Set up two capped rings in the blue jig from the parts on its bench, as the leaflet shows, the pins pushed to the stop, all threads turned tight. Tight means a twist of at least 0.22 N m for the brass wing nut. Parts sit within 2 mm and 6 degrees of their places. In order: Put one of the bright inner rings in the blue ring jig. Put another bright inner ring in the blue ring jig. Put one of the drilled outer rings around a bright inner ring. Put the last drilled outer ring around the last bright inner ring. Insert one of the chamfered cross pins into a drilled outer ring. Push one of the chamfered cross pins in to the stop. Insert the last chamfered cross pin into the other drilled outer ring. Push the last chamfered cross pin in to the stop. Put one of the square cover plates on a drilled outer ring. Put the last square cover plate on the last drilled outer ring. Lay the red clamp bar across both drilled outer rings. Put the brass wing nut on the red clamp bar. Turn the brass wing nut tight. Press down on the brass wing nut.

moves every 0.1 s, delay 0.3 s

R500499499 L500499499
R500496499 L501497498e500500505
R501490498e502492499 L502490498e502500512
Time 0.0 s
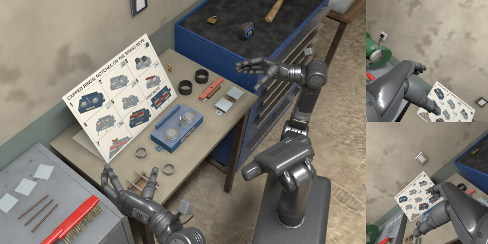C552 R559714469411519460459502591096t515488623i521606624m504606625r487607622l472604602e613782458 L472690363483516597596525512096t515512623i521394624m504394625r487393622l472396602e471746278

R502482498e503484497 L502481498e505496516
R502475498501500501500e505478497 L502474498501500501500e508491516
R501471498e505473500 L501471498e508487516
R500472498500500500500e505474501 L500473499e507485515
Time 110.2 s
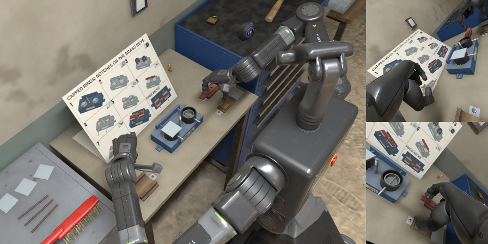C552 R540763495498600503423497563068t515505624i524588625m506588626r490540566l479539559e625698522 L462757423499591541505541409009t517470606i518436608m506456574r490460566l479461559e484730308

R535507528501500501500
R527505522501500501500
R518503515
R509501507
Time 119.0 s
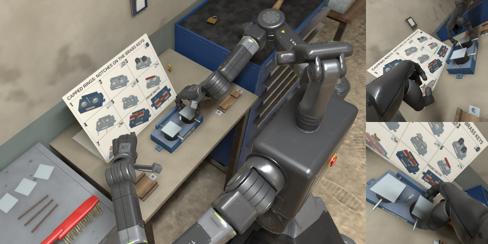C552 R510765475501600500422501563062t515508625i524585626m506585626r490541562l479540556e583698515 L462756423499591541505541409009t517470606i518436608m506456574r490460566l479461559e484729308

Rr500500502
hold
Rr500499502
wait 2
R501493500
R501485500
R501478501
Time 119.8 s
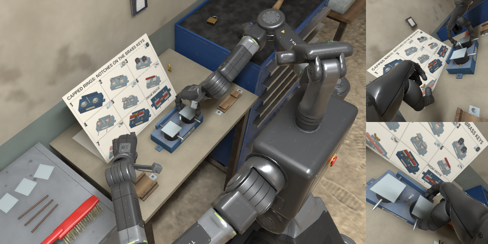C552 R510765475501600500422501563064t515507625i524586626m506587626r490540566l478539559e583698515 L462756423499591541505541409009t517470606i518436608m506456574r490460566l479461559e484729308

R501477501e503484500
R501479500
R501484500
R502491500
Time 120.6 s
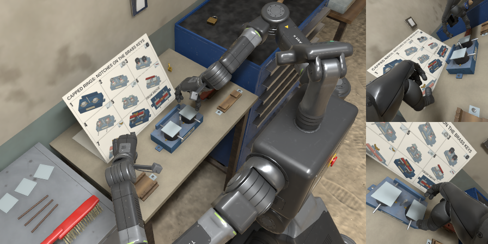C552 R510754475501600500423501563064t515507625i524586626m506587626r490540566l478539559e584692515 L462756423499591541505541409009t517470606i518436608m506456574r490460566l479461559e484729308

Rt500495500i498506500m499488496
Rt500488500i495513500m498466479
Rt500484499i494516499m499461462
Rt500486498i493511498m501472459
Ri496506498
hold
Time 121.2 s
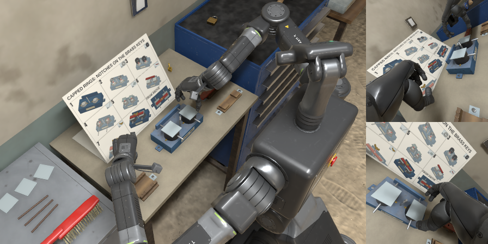C552 R510754475501600500422501563065t515499625i520597626m504562613r490540566l478539559e584692515 L462756423499591541505541409009t517470606i518436608m506456574r490460566l479461559e484729308

Rm501499494
hold
R503500503500500501500t500509502i499490502m500500497
R508503511501500502500t500515501i499484501
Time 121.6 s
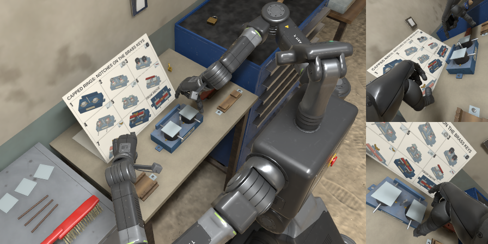C552 R510754475501600500422501563071t515488623i515605624m506543578r490540566l478539559e584692515 L462756423499591541505541409009t517470606i518436608m506456574r490460566l479461559e484729308

R515507521503500503500t500515499i500484496
R523511531504500505500t500512494i500488491
R528514538505500506500t500510487i501489483e545510514
R531516542506500506500t501511485i501489487e552512513
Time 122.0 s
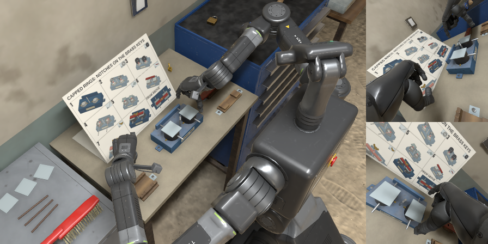C552 R512755477499600501422499563054t515499624i515592625m506543575r490540566l478539559e589693517 L462756423499591541505541409009t517470606i518436608m506456574r490460566l479461559e484729308

R531517543507500507500t501510488i502490492e555513510
R532518544507500507500t501512493i501490498e558514506
R531518543506501507500t501510498i501495500
R529516540506501506500t501504499i501496500
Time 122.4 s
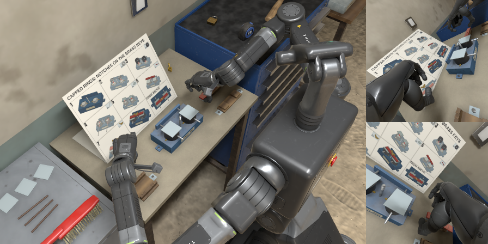C552 R522761493491599508423488563031t516514610i516577608m506543575r490540566l478539559e609698522 L462756423499591541504541409009t517470606i518436608m506456574r490460566l479461559e484729308

R525514536505500505500i500498500
R519510528504500504500t500499500
R513507518503500503500t500502500
R506503508t500501499i501497499m500500499r500500499
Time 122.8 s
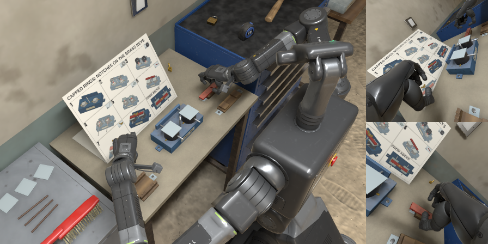C552 R534768510483597517425476561017t517524606i517569608m506543575r490540566l478539559e630703522 L462756423498591541504541409009t517470606i518436608m506456574r490460566l479461559e484729308

Rt499500500i500499500r500501500
R500499500t500501500i500498500
Ri499501501
Ri500501500m500500501
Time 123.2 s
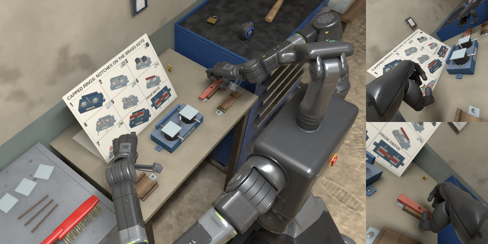C552 R539770516479596520426471560016t517524606i518567607m506543574r490540566l478539559e636705520 L462756423498591541505541409009t517470606i518436608m506456574r490460566l479461559e484729308

hold
R500499500
R499499500
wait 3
R498502501498500498500
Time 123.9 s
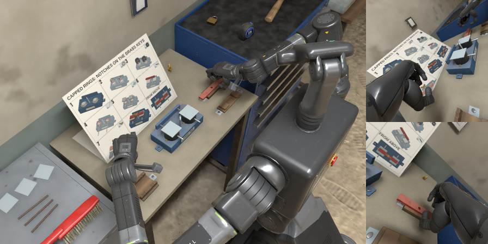C552 R538770516479596520426471560015t517526606i517568608m506543575r490541566l478539559e636705520 L462756423498591541504541409009t517470606i518436608m506456574r490460566l479461559e484729308

R497505503495500496500
R495507504493500493500e490492503
R495508505493500492500e487490503
R495508505493500492500
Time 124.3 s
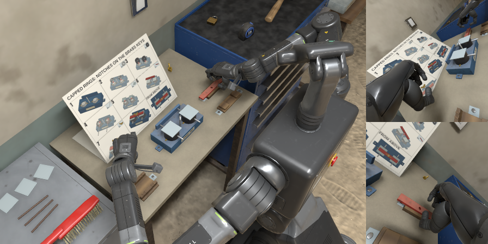C552 R538772517482597517425475561015t517526606i517568608m506543575r490541566l478539559e635705521 L462756423498591541504541409009t517470606i518436608m506456574r490460566l479461559e484729308

R495508506492500492500
R496510505492500492500
R496510504494500493500
R498511503496500496500
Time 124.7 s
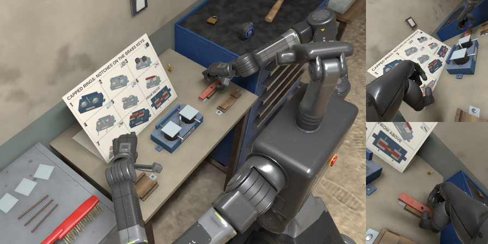C552 R536775518493600507423490563015t517526606i517568608m506543575r490541566l478539559e630701522 L462756423498591541504541409009t517470606i518436608m506456574r490460566l479461559e484729308

R499512501498500498500
R501513500
R500512500
R500507500
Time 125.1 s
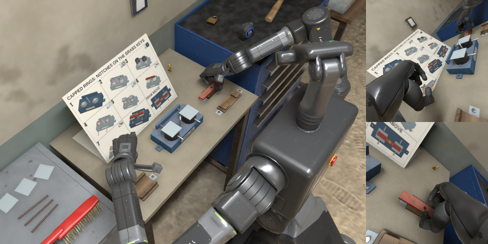C552 R535780520500600500423500563015t517526606i517568608m506543575r490541566l478539559e626701522 L462756423498591541505541409009t517470606i518436608m506456574r490460566l479461559e484729308

R500502500
hold
hold
Rt500505500i500496500
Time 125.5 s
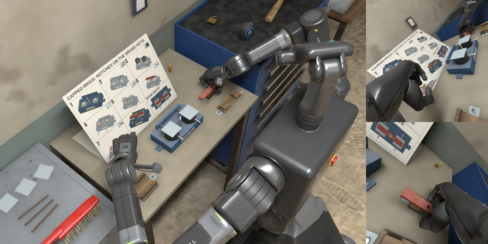C552 R535783520500600500423500563015t517526606i517568607m506543575r490541566l478539559e625703522 L462756423498591541504541409009t517470606i518436608m506456574r490460566l479461559e484729308

hold
Ri500496500
Rt500498500i500500501
Rt501502499i501497499m500500499r500500499
Rt501507497i501492497m500500497r500500497l501501498
Rt501511495i502490495
Rt501510496m500500497r500500497l501501497
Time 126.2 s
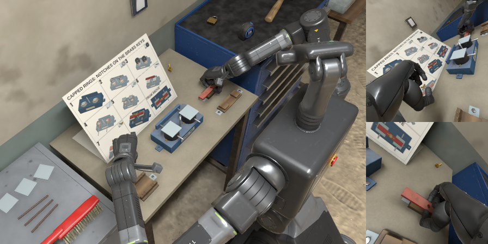C552 R535783520500600500423500563010t517528606i518565607m506543574r490541566l478539559e625703522 L462756423498591541505541409009t517470606i518436608m506456574r490460566l479461559e484729308

Rt501511496i502489496m500500497r499500497
Rm500500497l500500498
Rm500500497r500500497l500500498
Ri502489495m500500497l500500498
Rt501511495m500500497r500501497l500501498
hold
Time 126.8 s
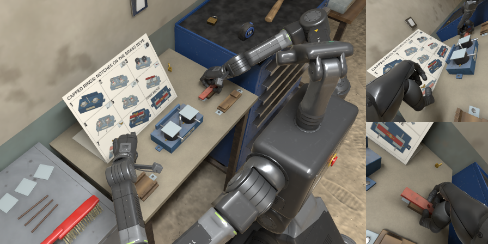C552 R535783520500600500423500563009t517529606i518564608m506543569r490541561l479540555e625703522 L462756423498591541504541409009t517470606i518436608m506456574r490460566l479461559e484729308

R500496499m500500497r500501497l500501498
R500493499
R500488500
R500484499m500501499r499501499l500500499
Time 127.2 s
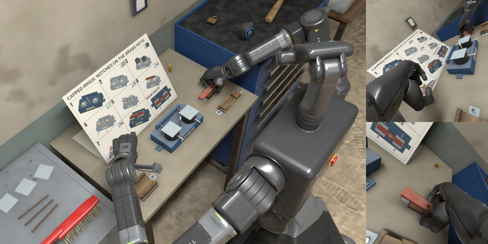C552 R535783520500600500423500563009t518529606i519564608m506543566r490541559l478541553e625703522 L462756423498591541504541409009t517470606i518436608m506456574r490460566l479461559e484729308

R495478491
R490474481e487488500
R483472470e478486501
R479473462e468486500
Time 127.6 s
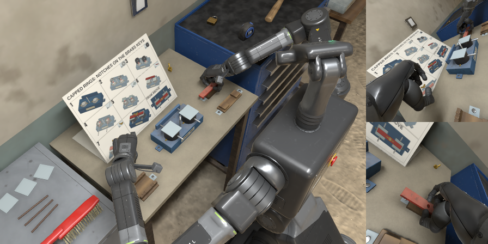C552 R535779519500600500423500563009t518530606i519564608m506544563r490542556l478541551e626701522 L462756423498591541505541409009t517470606i518436608m506456574r490460566l479461559e484729308

R477474457
R476473457
R476475457
R475478456e453486491
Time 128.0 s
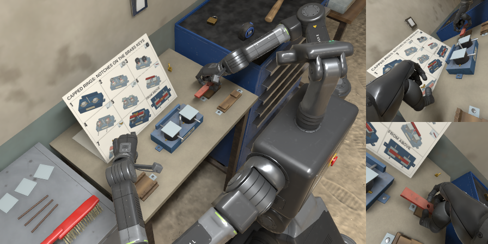C552 R528769507500600500423500563010t518530606i519564608m506544563r490542556l478541551e614696522 L462756423498591541505541409009t517470606i518436608m506456574r490460566l479461559e484730308

R474482455e450486487
R473486455e450489483
R473489455e450494481
R473492456e451496477
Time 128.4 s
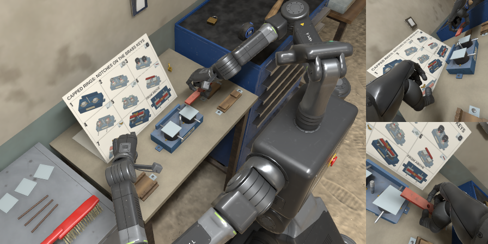C552 R517759489500600500423500563009t518530606i519564608m506544563r490542556l478541551e596691519 L462756423498591541505541409009t517470606i518436608m506456574r490460566l479461559e484729308

R476496462e458497478
R482501469
R490507482
R497512493
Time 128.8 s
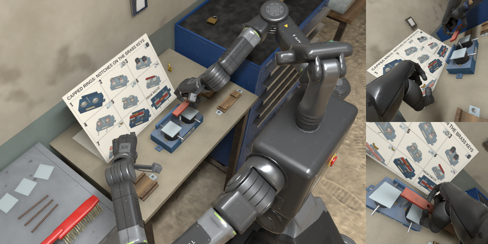C552 R506756471500600500423500563009t518530606i519564608m506544563r490542556l478541551e576689511 L462756423498591541505541409009t517470606i518436608m506456574r490460566l479461559e484729308

R501509500
R502503501
hold
hold
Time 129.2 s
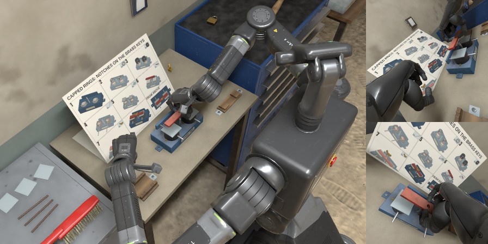C552 R501760465500600500423500563009t518530606i519564608m506544563r490542556l478541551e571691508 L462756423499591541505541409009t517470606i518436608m506456574r490460566l479461559e484730308

hold
hold
hold
R502498501
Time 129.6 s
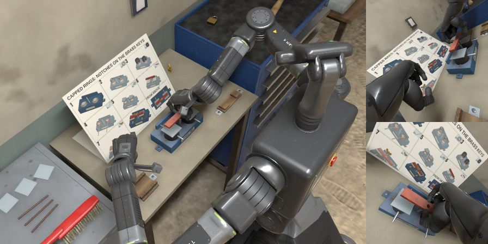C552 R502760465500600500423500563009t518530606i519564608m506544563r490542556l478541551e571692508 L462756423499591541505541409009t517470606i518436608m506456574r490460566l479461559e484730308

hold
R502498500
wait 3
R502501500
R502505499
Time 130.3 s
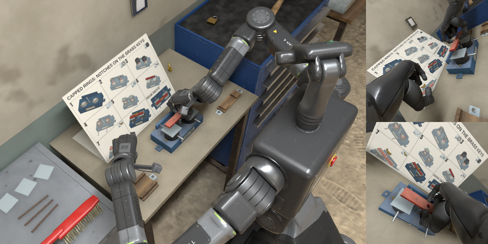C552 R502760465500600500423500563009t518530606i519564608m506544563r490542556l478541551e571691508 L462756423499591541505541409009t517470606i518436608m506456574r490460566l479461559e484729308

R502507499
R501506500
hold
R502500500
hold
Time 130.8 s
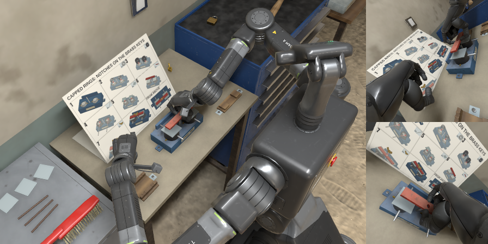C552 R502762464500600500423500563009t518530606i519564608m506544563r490542556l478541551e570693508 L462756423499591541505541409009t517470606i518436608m506456574r490460566l479461559e484730308

hold
hold
R501504500
R501510500
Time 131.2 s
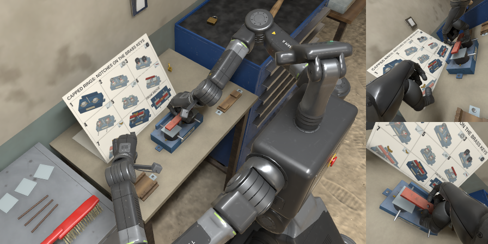C552 R502763464500600500423500563009t518530606i519564608m506544563r490542556l478541551e570694508 L462756423499591541505541409009t517470606i518436608m506456574r490460566l479461559e484729308

R501512500
R501508501
R501504500
hold
hold
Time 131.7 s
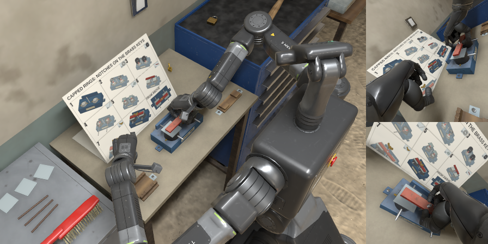C552 R502767464500600500423500563009t518530606i519564608m506544563r490542556l478541551e570697508 L462756423499591541505541409009t517470606i518436608m506456574r490460566l479461559e484730308

Rt500505498i500494497
Rt500499500i500499500
Ri500501500
R502500501t500498500i500502500
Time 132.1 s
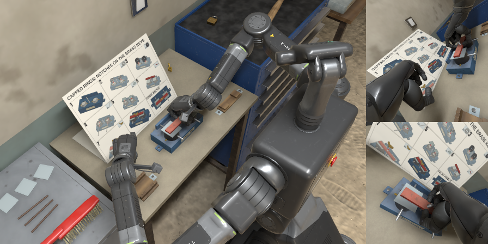C552 R502768464500600500423500563010t518529606i519564608m506544563r490542556l478541551e570697508 L462756423499591541505541409009t517470606i518436608m506456574r490460566l479461559e484729308

Rt500498500i500503500
Rt500497501i500503500
R501499500t500497500i500503500
Ri499502500m500499505r500499502l500500503
Rt499499499m500499507r500498506l500499503
